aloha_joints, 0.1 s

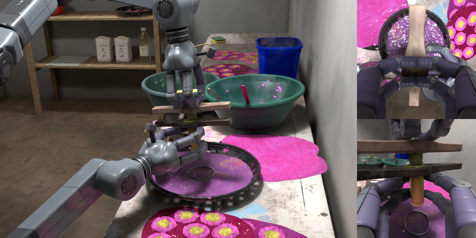R joints 13 1 -57 102 8 -15 85, 575 329 873, 52 85 5, 84 -52 16, 24, tips 21 -21 175, 22 23 175, -22 23 175, -22 -20 174. L joints -14 119 14 104 -62 71 -79, 569 339 949, 16 -9 -98, -15 -99 7, 0, tips 22 6 152, 22 -7 152, -22 -8 152, -22 6 152. Torso joints 482. Camera 749 -736 1380, -18 90 -39, 98 18 -4
[-0.246, 2.069, 0.243, 1.820, -1.075, 1.246, -1.385, 0.00, 0.022, 0.006, 0.152, 0.022, -0.007, 0.152, -0.022, -0.008, 0.152, -0.022, 0.006, 0.152, 0.234, 0.024, -0.994, 1.785, 0.133, -0.264, 1.488, 0.16, 0.021, -0.021, 0.175, 0.022, 0.023, 0.175, -0.022, 0.023, 0.175, -0.022, -0.020, 0.174, 0.482]

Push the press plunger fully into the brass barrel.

[-0.241, 2.069, 0.242, 1.821, -1.074, 1.248, -1.385, 0.00, 0.022, -0.007, 0.144, 0.022, 0.015, 0.138, -0.022, 0.014, 0.138, -0.022, -0.016, 0.139, 0.233, 0.023, -0.993, 1.788, 0.134, -0.267, 1.485, 0.06, 0.022, 0.008, 0.160, 0.022, -0.018, 0.153, -0.022, -0.017, 0.154, -0.022, 0.018, 0.153, 0.482]
